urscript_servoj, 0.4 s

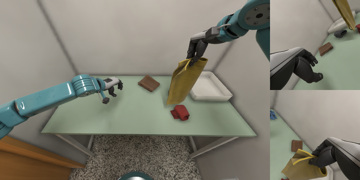R joints 82 54 -41 119 64 -102 47, 492 -268 1159, 6 0 -100, 100 2 6, 0, tips 15 35 126, 21 49 125, 3 48 124. L joints 71 38 -75 109 38 -52 42, 542 60 953, 21 -15 -97, -79 56 -26, 36, tips 15 -21 124, 21 -72 125, 4 -72 126. Torso joints 309. Base. Head -5 46. Camera 148 -7 1365, 69 -6 -72, -9 -100 0
servoj([1.4266, 0.9420, -0.7080, 2.0759, 1.1234, -1.7867, 0.8283]) # right
rq_move(255) # right
set_thumb([0.015, 0.035, 0.126]) # right
set_index([0.021, 0.049, 0.125]) # right
set_middle([0.003, 0.048, 0.124]) # right
servoj([1.2327, 0.6715, -1.3068, 1.9076, 0.6649, -0.9053, 0.7351]) # left
rq_move(160) # left
set_thumb([0.015, -0.021, 0.124]) # left
set_index([0.021, -0.072, 0.125]) # left
set_middle([0.004, -0.072, 0.126]) # left
set_torso([0.309])
set_base([0.000, 0.000, 0.0000])
set_head([-0.0875, 0.8029])

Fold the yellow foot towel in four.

servoj([1.3820, 1.1353, -0.5962, 2.0753, 1.2629, -1.7804, 0.7312]) # right
set_thumb([0.019, 0.072, 0.108]) # right
set_index([0.018, 0.026, 0.113]) # right
set_middle([0.005, 0.038, 0.120]) # right
servoj([1.2295, 0.6725, -1.3037, 1.9116, 0.6565, -0.9128, 0.7446]) # left
rq_move(159) # left
set_index([0.021, -0.073, 0.125]) # left
set_middle([0.004, -0.072, 0.125]) # left
